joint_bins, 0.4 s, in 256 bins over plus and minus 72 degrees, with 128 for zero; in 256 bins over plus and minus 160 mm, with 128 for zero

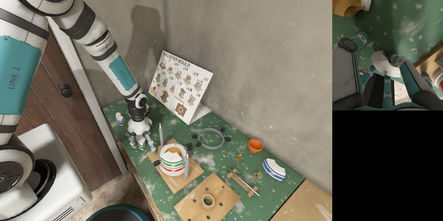R joints -11 35 125 7 25 129, 433 89 26, -10 3 -99, -56 -83 4, 127, tips 0 -80 146, 13 -4 149, 60 83 140, -19 25 147, -30 -10 147. Torso joints 733. Base. Camera 207 -376 645, 50 56 -66, 71 -70 -6

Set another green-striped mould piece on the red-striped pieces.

128 127 128 128 128 128 196 128 128 128 127 128 128 128 128 128 129 126 127 130 129 127 128 128 128 128
